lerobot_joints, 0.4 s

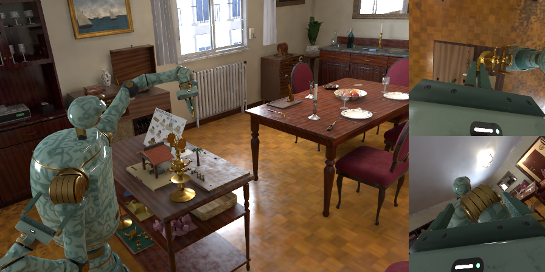R joints 6 2 118 136 -48 124 -11, 47 -317 1195, 47 72 51, 84 -19 -51, 110. L joints -23 135 17 56 -58 106 -108, 522 467 1232, 19 -35 -92, -88 -48 0, 6. Torso joints 322. Base. Camera 551 -1324 1814, 1 92 -38, 100 -4 -7
{"right_j1.pos": 6.5, "right_j2.pos": 2.2, "right_j3.pos": 118.0, "right_j4.pos": 136.4, "right_j5.pos": -48.4, "right_j6.pos": 124.5, "right_j7.pos": -11.0, "right_grip.pos": 100, "left_j1.pos": -23.4, "left_j2.pos": 135.0, "left_j3.pos": 17.1, "left_j4.pos": 56.1, "left_j5.pos": -58.0, "left_j6.pos": 106.3, "left_j7.pos": -107.6, "left_grip.pos": 5, "t1.pos": 322.1, "forward.pos": 0.0, "left.pos": 0.0, "turn_left.pos": 0.0}

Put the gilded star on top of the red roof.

{"right_j1.pos": 6.4, "right_j2.pos": 2.2, "right_j3.pos": 118.1, "right_j4.pos": 136.5, "right_j5.pos": -48.2, "right_j6.pos": 124.3, "right_j7.pos": -10.9, "right_grip.pos": 100, "left_j1.pos": -21.7, "left_j2.pos": 133.6, "left_j3.pos": 16.2, "left_j4.pos": 58.2, "left_j5.pos": -58.6, "left_j6.pos": 105.5, "left_j7.pos": -107.1, "left_grip.pos": 0, "t1.pos": 322.1, "forward.pos": 0.0, "left.pos": 0.0, "turn_left.pos": 0.0}
